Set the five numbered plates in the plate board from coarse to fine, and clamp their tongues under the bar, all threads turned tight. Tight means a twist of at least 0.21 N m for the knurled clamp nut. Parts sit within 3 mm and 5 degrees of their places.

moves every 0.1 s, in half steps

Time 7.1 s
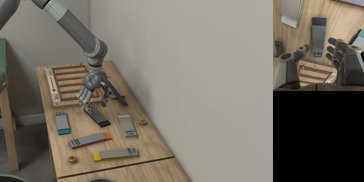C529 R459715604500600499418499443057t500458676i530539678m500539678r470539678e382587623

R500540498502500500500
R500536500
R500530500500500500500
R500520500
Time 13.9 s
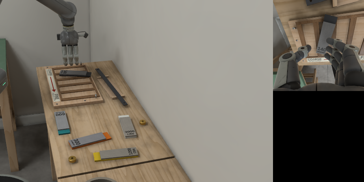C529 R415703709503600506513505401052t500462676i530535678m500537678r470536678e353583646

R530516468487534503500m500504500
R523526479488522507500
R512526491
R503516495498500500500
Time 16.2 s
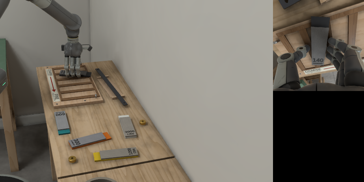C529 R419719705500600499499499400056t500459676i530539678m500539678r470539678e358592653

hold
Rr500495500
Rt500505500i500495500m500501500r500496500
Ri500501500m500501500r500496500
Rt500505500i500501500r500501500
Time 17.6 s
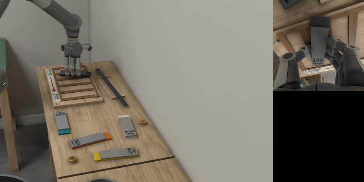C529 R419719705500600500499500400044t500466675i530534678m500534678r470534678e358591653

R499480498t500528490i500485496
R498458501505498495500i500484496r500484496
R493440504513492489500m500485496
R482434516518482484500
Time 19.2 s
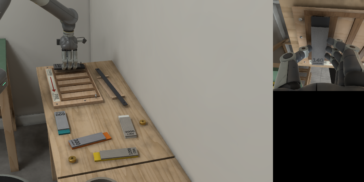C529 R408715720494600502531504405044t500467675i530534678m500534678r470534678e358593655

hold
R498502500
R498508500
R498508500
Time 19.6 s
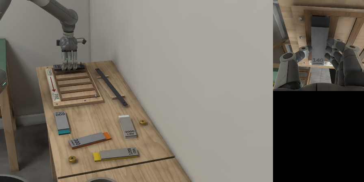C529 R407716720494600502531504405044t500467675i530534678m500534678r470534678e358593655

R500506500
R500504498
R502502499
R504498499
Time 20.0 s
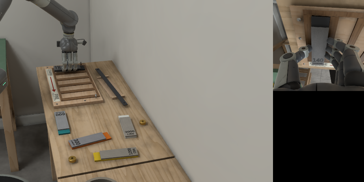C529 R408718720494600502531504405044t500467675i530534678m500534678r470534678e358594656

R505496497
R505496497
R504498499498500500500
R502500500496500499500
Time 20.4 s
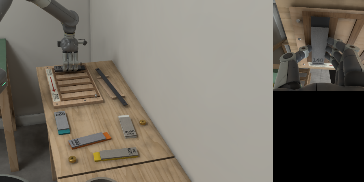C529 R409718720494600501531503405044t500467675i530534678m500534678r470534678e359595656

R502500500495500495500
R500500502
R500500502497500495500
hold
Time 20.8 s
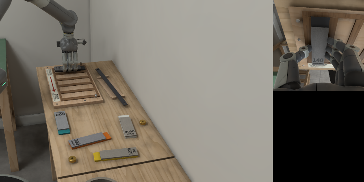C529 R408719720497600498531499405044t500467675i530534678m500534678r470534678e357595658

hold
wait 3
R502500500t500514496i500492498m500492498r500492498
Rt500499500i500499500m500499500r500499500
Rt500498500i500502500m500501500r500501500
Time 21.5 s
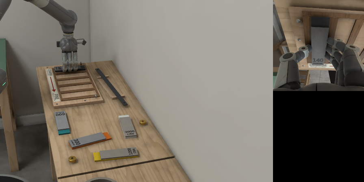C529 R408719720497600498531499405045t500466675i530534678m500534678r470534678e357596658

Rt500498500i500503500m500503500r500503500
Rt500497500i500504500m500504500r500504500
Rt500496500i500504500m500504500r500504500
Rt500496500i500502500
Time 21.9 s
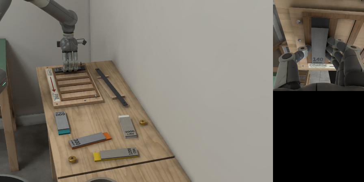C529 R409719720497600498531499405050t500463675i530537678m500537678r470537678e357596658

R499500498t500496500i500501500
hold
hold
R500490498
R501472494
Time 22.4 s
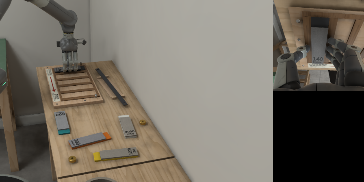C529 R409718720497600498531499405056t500459675i530539678m500539678r470539678e357595658

R505454479503500497500
R510444457508498492500
R515446434517498488500
R521462417525500479500
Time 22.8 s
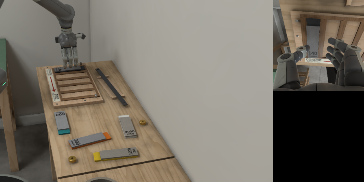C529 R411707711503600506532504406056t500459675i530539678m500539678r470539678e353584646

R521474408529500474500
R520484404527498471500
R523492401526498467500
R525496403520500468500
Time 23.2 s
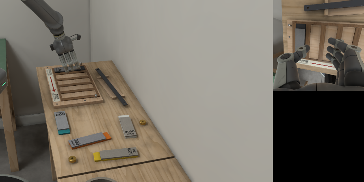C529 R417703691525593527536517408056t500459675i530539678m500539678r470539678e347570624

R523498409510500476500
R522500415504500482500
R525502411499500487500
R530502396490500489500
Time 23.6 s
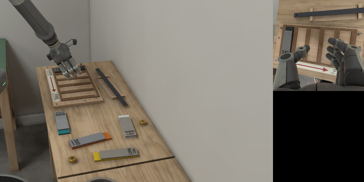C529 R421703673537587532539517409056t500459675i530539678m500539678r470539678e346566610

R535500383485500492500
R536500379485502494500
R535502375484502496500
R535502377482500496500
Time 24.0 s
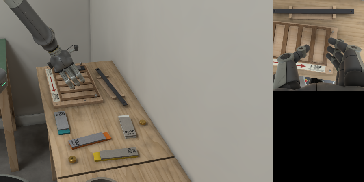C529 R430703644543588522539504408056t500459675i530539678m500539678r470539678e345564602

R537502377482500496500
R537502377482502496500
R537502375482502496500
R535502377482502496500
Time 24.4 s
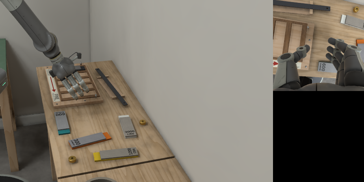C529 R438703617546588511539491408056t500459675i530539678m500539678r470539678e346564597

R537502375482500500500
R539500376483500510500
R539502378484500523500e548514495
R538502381489500537500
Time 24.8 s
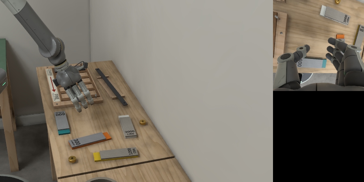C529 R446703589539592500541483410056t500459675i530539678m500539678r470539678e353566593

R538506388492500543500
R541514386496500544500
R538522392501498541500
R530532415502498527500
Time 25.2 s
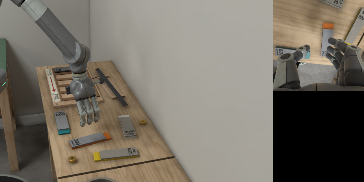C529 R454706564507600499545496411056t500459675i530539678m500539678r470539678e375575588

R520540439501500515500
R510536467
R503530486
R500516498
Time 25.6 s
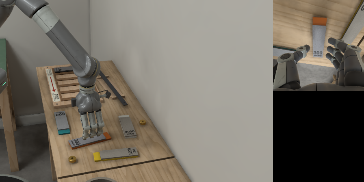C529 R456713555500600499546499411056t500459675i530539678m500539678r470539678e385583584

hold
hold
hold
hold
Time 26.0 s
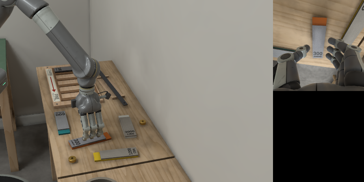C529 R456714555501600499546499411056t500459675i530539678m500539678r470539678e385583584

R500510500
R502520500
R502530500
R502532500
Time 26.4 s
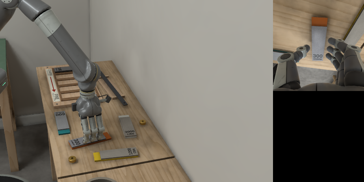C529 R457718555500600499546499411056t500459675i530539678m500539678r470539678e387584583

R500530502
R500526500
R500518500
R500512500
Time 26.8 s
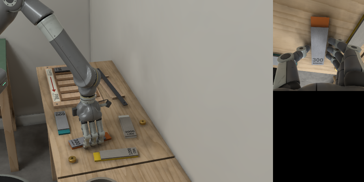C529 R457724555500600499546499411056t500459675i530539678m500539678r470539678e390587583

hold
hold
Rt500499501
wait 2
Rt500504500i500495500m500495500r500495500
Rt500505500
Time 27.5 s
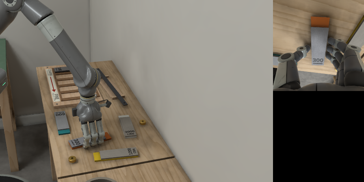C529 R457724556500600499546499411054t500460676i530537678m500537678r470537678e390587583

Ri500495500m500495500r500495500
Rt500505500i500500501m500499500r500499500
Rt500505500i500501500m500501500
Rt500505500r500501500
Rt500505500
Rt500505500
Rt500501500
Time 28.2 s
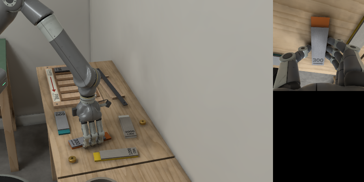C529 R457724556500600500546499411046t500465676i530535678m500535678r470535678e390587582

Rt500510497i500494499m500494499r500494499
Rt500521493i500488497m500488497r500488497
Rt500529489i500484496m500484496r500484496
R500494498t500528490
R500476500r500485497
R496452507499500496500
R491432521498500491500
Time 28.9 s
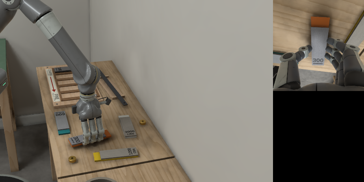C529 R456720556502600499545498411044t500467675i530534678m500534678r470534678e387584584

R483424545496500483500i500485497
R477430573497502470500
R468446593497502460500
R461464604500502455500
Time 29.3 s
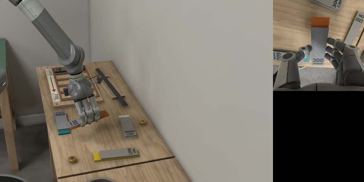C529 R453707568519598497543488411044t500467675i530534678m500534678r470534678e366571591

R460480610506502458500
R462490610510502467500
R464494611513500478500
R465496613514500491500
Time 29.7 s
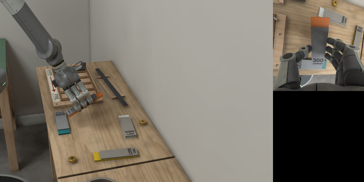C529 R444703596547588502537481409044t500467675i530534678m500534678r470534678e349565594

R466498611516500502500
R467498614518498504500
R467496614515498506500
R467494614515500506500
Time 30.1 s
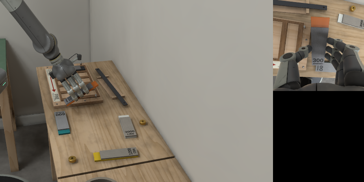C529 R437703619546588511537492408044t500467675i530534678m500534678r470534678e346564599

R465494623517500506500
R465498615517498506500
R466496611515498506500
R466494611515500508500
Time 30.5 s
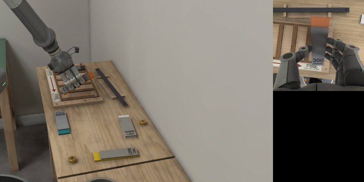C529 R429703645542588522537505407044t500467675i530534678m500534678r470534678e344564605

R468496610512500511500
R475496589502500517500
R481494574497498522500e512510538
R480494576494498527500e522514540
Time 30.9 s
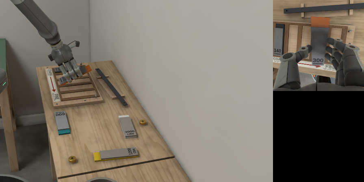C529 R424703665533591525536512408044t500467675i530534678m500534678r470534678e345566613

R480500584488500534500e531526563
R477504597481500539500e541540581
R476510603477500538500e546554595
R476520603478500534500
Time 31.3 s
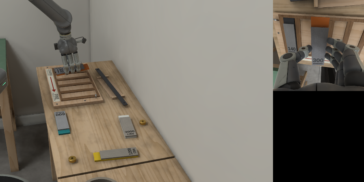C529 R417704687505599511533509406044t500467675i530534678m500534678r470534678e353574631

R480532584484502523500
R486540560491502512500
R491536531
R495528511
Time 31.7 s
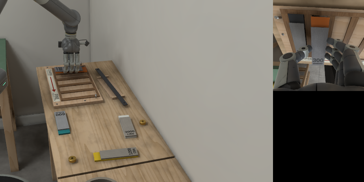C529 R413712701493600502531504405044t500467675i530534678m500534678r470534678e359586645

R500514502
hold
hold
hold
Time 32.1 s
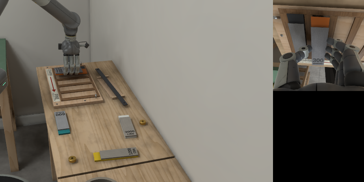C529 R413715702493600502531504405044t500467675i530534678m500534678r470534678e360586646

hold
R500506500
R501512502499500498500
R502512500
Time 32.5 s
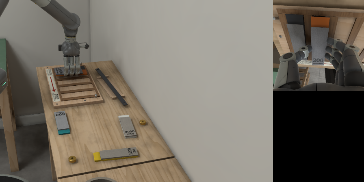C529 R414717702494600502531504405044t500467675i530534678m500534678r470534678e360587647

R500508500
R500504498
R502500499
R504498499
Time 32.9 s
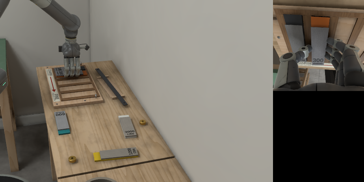C529 R414718702494600502531503405044t500467675i530534678m500534678r470534678e361588648

R504496499
R505496497
R505498497
R504500501499500498500
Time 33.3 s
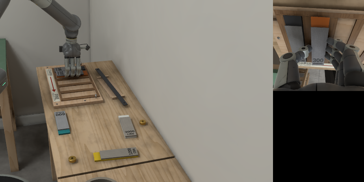C529 R415718702494600502531504405044t500467675i530534678m500534678r470534678e361588648

R502500500495500495500
R501502502495500495500
R500502502497500495500
hold
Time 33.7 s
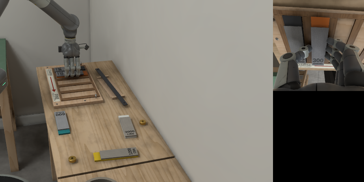C529 R414719702498600499531499405044t500467675i530534678m500534678r470534678e359589650

hold
Rt500527492i500484496r500484496
hold
hold
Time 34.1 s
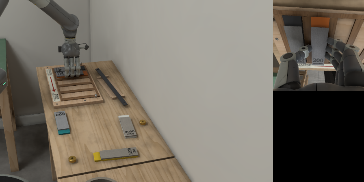C529 R414719702498600499531499405044t500467675i530534678m500534678r470534678e359589650

R500498500
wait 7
R500500500t500519494i500489497m500490498r500489497
Rt500506498i500497499m500497499r500497499
Rt500499500i500501500m500501500r500501500
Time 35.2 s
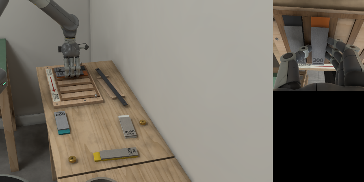C529 R414719702498600499531499405045t500466676i530534678m500535678r470535678e359589650

Rt500498500i500502500m500502500r500502500
Rt500497500i500504500m500503500r500503500
Rt500495500i500505500m500505500r500505500
Rt500494500i500503500m500503500r500503500
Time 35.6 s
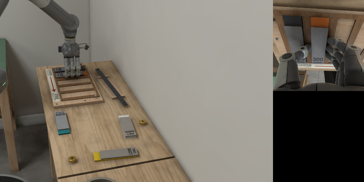C529 R414719702498600499531500405053t500462676i530538678m500538678r470538678e359589650

hold
R500496498
R501480496
R501462488500496498500t500497500
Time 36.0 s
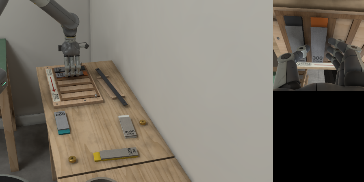C529 R415717702498600499531500405056t500459676i530539678m500539678r470539678e358588649

R502448466506488493500t500499500
R501444441511480488500
R503454417517474479500
R502468402521468472500
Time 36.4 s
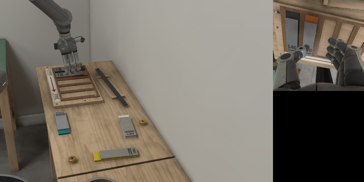C529 R416705687510599510548504412057t500458676i530539678m500539678r470539678e352576633

R501480389518462465500
R503488380511456461500
R505494374499450467500
R505498372483448477500
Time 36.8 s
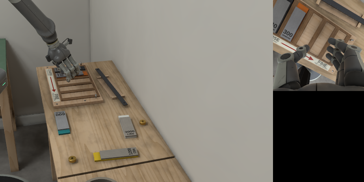C529 R417703664528593523572495431057t500458676i530539678m500539678r470539678e343565609

R509502375472448489500
R509502381468448497500
R511500383469450503500
R509500389471452510500
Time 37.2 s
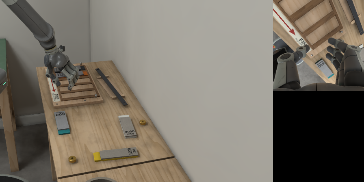C529 R418703633524596513594480473057t500458676i530539678m500539678r470539678e340563600

R510502394472456514500
R512504394476458517500
R512504396481458518500
R511510390485460519500
